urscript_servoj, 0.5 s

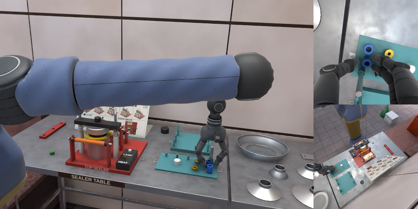R joints 114 75 -129 93 -74 5 6, 645 -717 45, 0 0 -100, -18 98 0, 35, tips 0 -30 177, 15 27 178, -15 27 179. Torso joints 612. Base. Camera -452 -700 659, 93 20 -32, 22 -97 4
servoj([1.9879, 1.3174, -2.2539, 1.6215, -1.2857, 0.0794, 0.1048])
rq_move(197)
set_thumb([0.000, -0.030, 0.177])
set_index([0.015, 0.027, 0.178])
set_middle([-0.015, 0.027, 0.179])
set_torso([0.612])
set_base([0.000, 0.000, 0.0000])

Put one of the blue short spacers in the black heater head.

rq_move(220)
set_thumb([0.000, -0.022, 0.176])
set_index([0.015, 0.021, 0.178])
set_middle([-0.015, 0.020, 0.178])
